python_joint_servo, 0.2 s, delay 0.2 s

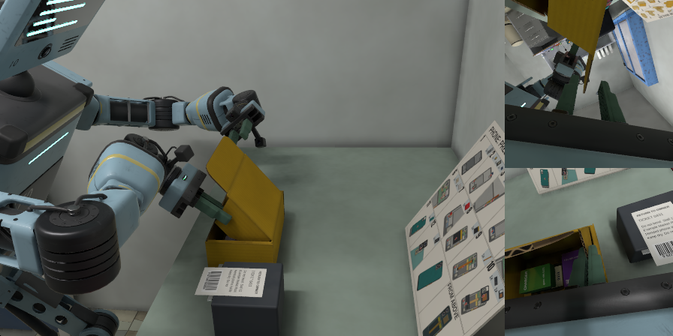R joints 119 24 -91 124 34 -102 102, 537 -69 128, 80 -8 -60, -12 -99 -4, 2. L joints 90 50 -50 91 147 -64 67, 547 157 203, -4 -100 -9, 77 -9 64, 30. Torso joints 322. Base. Camera 670 -846 577, -9 91 -41, 100 7 -6
right.servo_j([2.085, 0.421, -1.594, 2.162, 0.588, -1.779, 1.787])
right.gripper.move(0.002)
left.servo_j([1.563, 0.878, -0.876, 1.580, 2.567, -1.115, 1.166])
left.gripper.move(0.030)
torso.move(0.322)
base.move(0.000, 0.000, 0.000)

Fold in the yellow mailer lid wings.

right.servo_j([2.087, 0.425, -1.588, 2.163, 0.595, -1.775, 1.786])
right.gripper.move(0.000)
left.servo_j([1.520, 0.805, -0.837, 1.599, 2.539, -1.062, 1.223])
torso.move(0.320)
